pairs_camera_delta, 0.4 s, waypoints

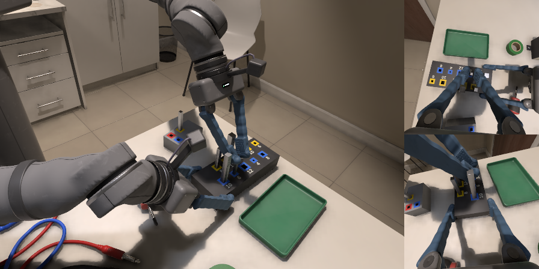R 14 107 562, 52 20 83, 66 52 -54, 80. L 70 40 547, 30 92 24, -74 38 -55, 11. Camera 465, 7 -77 -64

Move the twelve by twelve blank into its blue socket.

R: position x=+0 y=+0 z=+0 rotation rx=-0.1 ry=+0.1 rz=+0.0 grip=-9 | L: position x=+1 y=-13 z=-10
